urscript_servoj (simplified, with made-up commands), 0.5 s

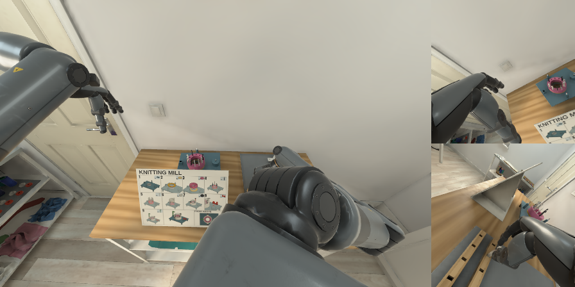R joints -50 31 40 98 92 -70 -84, 122 -570 895, 0 0 -100, 87 50 0, 6, tips 24 31 124, 25 62 124, 6 44 75, -13 41 67. L joints 95 8 -53 64 68 -74 23, 604 -232 1330, 0 1 -100, -65 76 0, 96, tips 17 13 122, 29 -106 123, 6 -107 125, -18 -107 121. Torso joints 825. Base. Head -58 42. Camera 94 -71 1587, 39 -63 -67, -85 -53 0
right: servoj([-0.8712, 0.5353, 0.6951, 1.7154, 1.6083, -1.2302, -1.4610])
right: rq_move(240)
right: set_thumb([0.024, 0.031, 0.124])
right: set_index([0.025, 0.062, 0.124])
right: set_middle([0.006, 0.044, 0.075])
right: set_ring([-0.013, 0.041, 0.067])
left: servoj([1.6494, 0.1353, -0.9174, 1.1119, 1.1810, -1.2981, 0.4007])
left: rq_move(0)
left: set_thumb([0.017, 0.013, 0.122])
left: set_index([0.029, -0.106, 0.123])
left: set_middle([0.006, -0.107, 0.125])
left: set_ring([-0.018, -0.107, 0.121])
set_torso([0.825])
set_base([0.000, 0.000, 0.0000])
set_head([-1.0131, 0.7346])

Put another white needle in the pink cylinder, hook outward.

right: rq_move(255)
right: set_thumb([0.024, 0.039, 0.123])
right: set_index([0.024, 0.053, 0.121])
right: set_ring([-0.013, 0.040, 0.066])
set_base([0.000, 0.000, 0.0002])
